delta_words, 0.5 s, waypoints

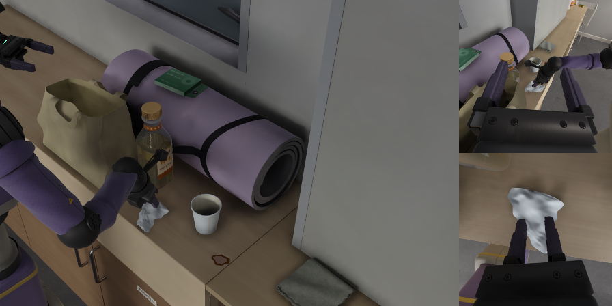R -173 990 965, 19 91 36, 89 0 -46, 23. L -412 639 1067, 95 7 -29, -29 4 -95, 68. Camera 1934, 2 65 76, 100 -3 0

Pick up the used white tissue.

R right 4 down 13 away 3 L right 0 tipaway 0
